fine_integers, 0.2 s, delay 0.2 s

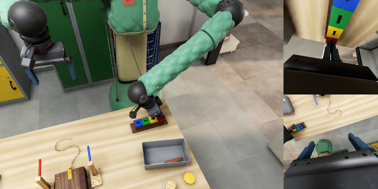R 785 -405 345, 0 0 -100, 0 -100 0, 110. L 806 -23 60, -4 50 -87, -100 -9 0, 4. Camera 1316 -226 798, -65 15 -74, 22 98 0
78488,-40515,34470,-31405,19,26,11000,80622,-2312,5986,-20203,18462,5420,401

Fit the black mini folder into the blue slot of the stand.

78492,-40519,34461,-31414,19,13,11000,80620,-2334,8320,-20209,18472,5437,44
